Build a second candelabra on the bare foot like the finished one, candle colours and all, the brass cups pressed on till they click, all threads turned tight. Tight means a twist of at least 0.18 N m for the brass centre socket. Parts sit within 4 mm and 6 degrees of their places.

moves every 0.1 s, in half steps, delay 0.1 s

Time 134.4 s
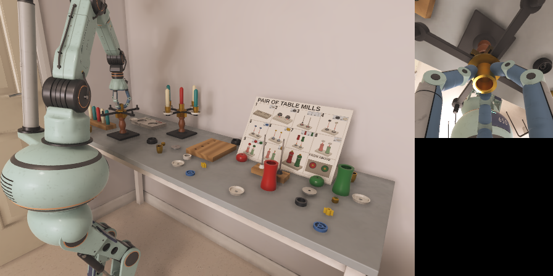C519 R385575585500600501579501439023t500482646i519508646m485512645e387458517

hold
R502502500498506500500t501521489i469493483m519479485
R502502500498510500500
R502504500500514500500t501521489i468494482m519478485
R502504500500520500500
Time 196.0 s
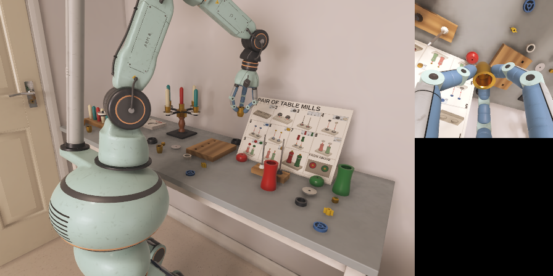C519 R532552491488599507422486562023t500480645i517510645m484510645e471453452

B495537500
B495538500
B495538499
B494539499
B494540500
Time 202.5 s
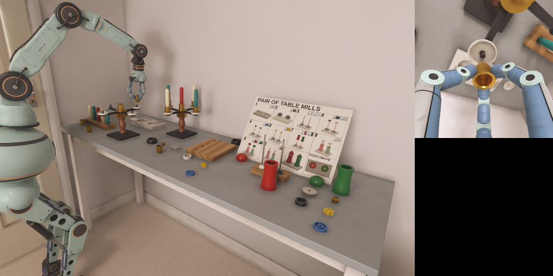C519 R402565609489599507423487562023t500480645i516510645m484509645e346469557

R497502494500500498500
R493504489498500498500
R494508487498500498500
R493512489499500496500
R497512494498500498500
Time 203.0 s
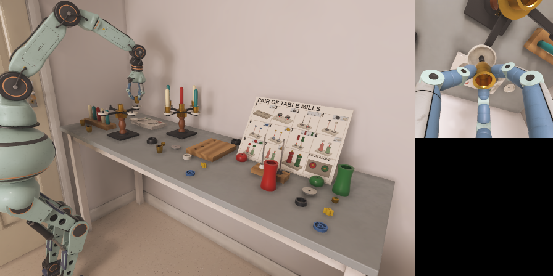C519 R401566607491599506423489562023t500480645i516510645m484509645e345468556

R498510498
R500512500
R500512500
R500512500
R500512500
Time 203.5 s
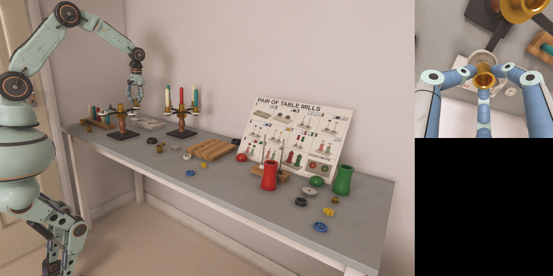C519 R401570606491599505422490562023t500480645i516510645m484509645e345468557

R500512500i462476464
R500508500
hold
hold
R500506500
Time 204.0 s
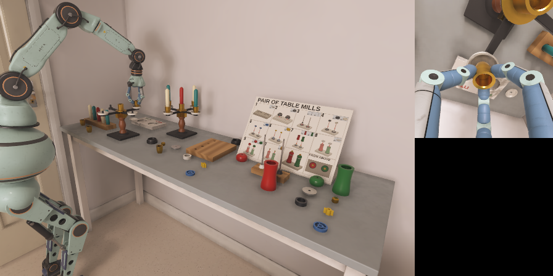C519 R401572606491599505422490562023t500480645i517509645m484509645e346469557

R500510500
R498516498
R498520498
R500524500
R500530500i461477465m539477465
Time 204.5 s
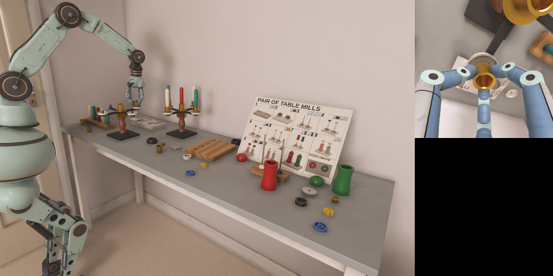C519 R401572606492600506422490562022t500481645i517509645m484509645e346469557

R498532500
hold
R498520500
R498510500
R498502500
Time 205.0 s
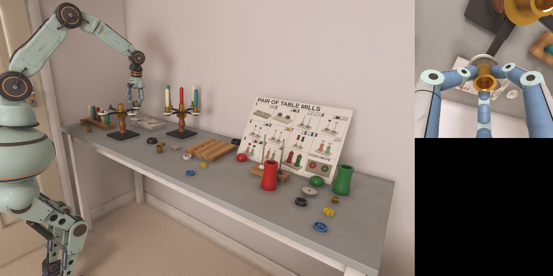C519 R401573606492600506422490562022t500482644i516511645m484510645e346469558

R498496500
R498492500
R500488500
R500488500
R500488500i460476463
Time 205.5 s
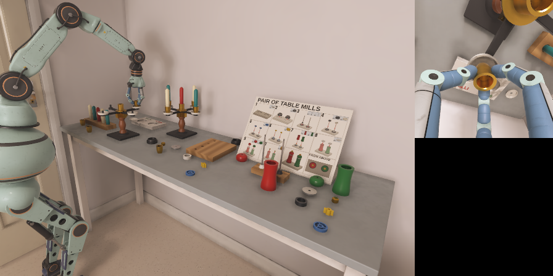C519 R401572606491599505422490562022t500481644i517510646m484510645e346469557

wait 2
Rt500525486i467481475m532481476
Rt500509496i487492494m512493494
Rt500499500i501500500m499500500
Rt500497500i502501500m498501500
Rt500496499i503502499m496502499
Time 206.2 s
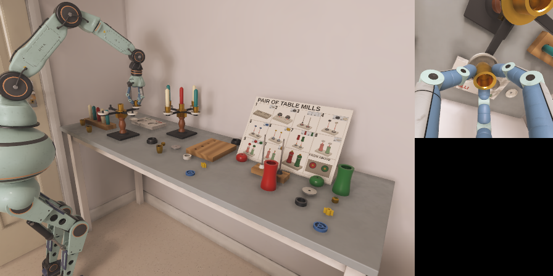C519 R401572606491599505423490562025t500479645i518511647m483510646e345468557

Rt500482501i515509499m483510500
Rt500478501i521512498m481511500
Rt500485501i515509500m485509501
Ri507504500
R500502500i501500501
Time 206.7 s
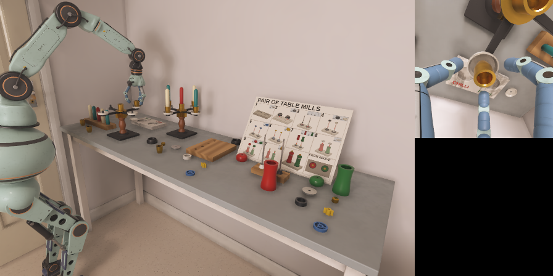C519 R401571606491599505422490562067t500458646i536521646m465520646e345468557

Rt500499500m499500500
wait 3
R500498500
R500482500
R500466502
R497456510
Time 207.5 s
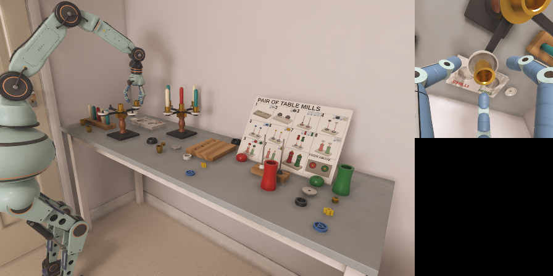C519 R401569606491599505422490562070t500457646i537522647m463521647e345468557

R493458525
R485472554498494500500
R477492584498484498500
R468518603499472496500
R462542606499462496500
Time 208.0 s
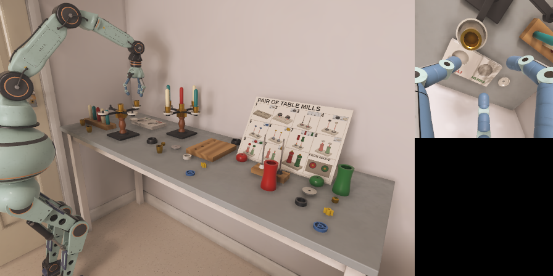C519 R397562620492600504417492556070t500457646i537522647m463521647e343469560

R460560600501460496500
R461574594501458496500
R462582588501458494500
R460584586501458494500
R460582586503458494500
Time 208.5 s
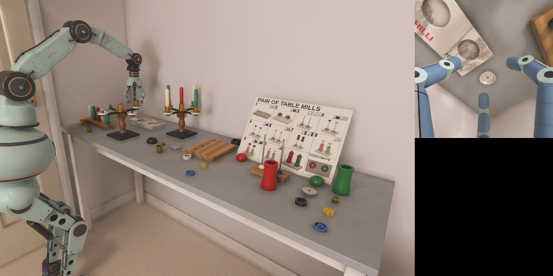C519 R387580646496600500402496521070t500457646i537522647m463521647e344484578

R460584586503458494500
R465578578503464496500
R469570568501470496500
R477554551503482496500
R483536534502492498500
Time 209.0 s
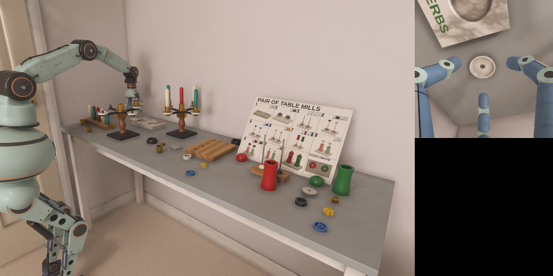C519 R377600667500600499401500487070t500457646i537522647m463521647e341504594

R494516517
hold
hold
hold
hold
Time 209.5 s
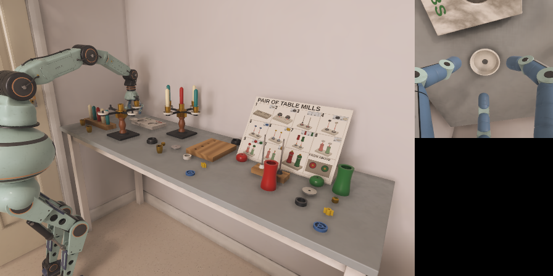C519 R376604670500600500401500486070t500457646i537522647m463521647e340510597

R500514498i499500500
R499528496t500505500i492496499m507496499
R498538498t500502501i498499500m502499500
R498540500t500508499i490494498m510494498
R500534500t500499500i502501500m498501500
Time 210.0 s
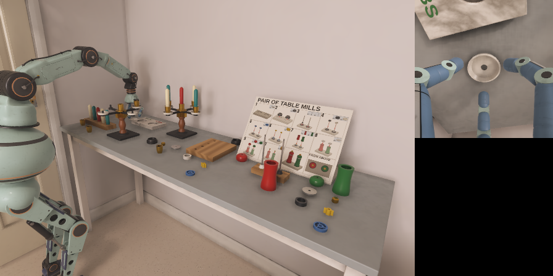C519 R376610669500600500401500486063t500460647i533519647m466519646e341512598

R500522500
Rm495503501
hold
Ri502501500
Ri502501500
Rt500505500i497498500m504498500
hold
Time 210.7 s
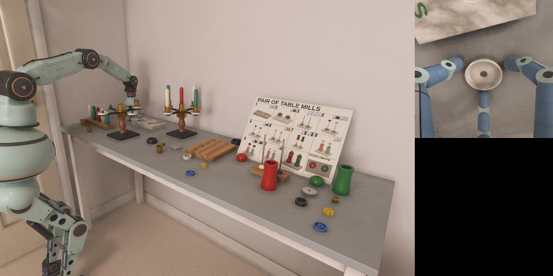C519 R376613669500600500401500486065t500459646i535520646m465520646e341515599

hold
Rt500505500i496498500m504498500
Ri496498500m504498500
Rt500504500i496498500m504498500
Rt500505500i496498500m504498500
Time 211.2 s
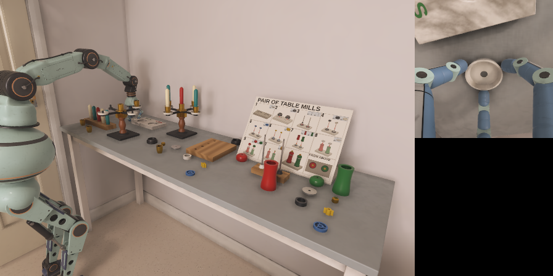C519 R376613669500600500401500486053t500467646i530518646m470517646e341515599

Rt500501500i499499500m501499500
R500502500t500504499i495497499m505497499
Rt500507498i490494497m510494497
R500498500t500508497i489493496m511493496
R500480498t500508497
R499458492
R490430468m510495497
